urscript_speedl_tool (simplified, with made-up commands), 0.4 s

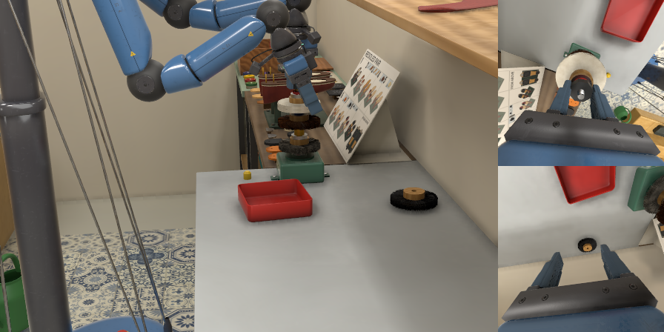R 133 409 1673, 39 92 3, -8 0 100, 72. L 118 415 1938, 0 100 0, -97 0 -26, 38. Base. Camera 682, -1 32 95, 100 4 0

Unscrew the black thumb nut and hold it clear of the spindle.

right: speedl(in_tool([0.000, 0.000, 0.000, 0.00, 0.00, 0.00]), a=5)
right: rq_move(60)
left: speedl(in_tool([-0.001, 0.000, -0.001, 0.02, 0.02, -1.60]), a=5)
left: rq_move(120)
set_base([0.000, 0.000, 0.000])
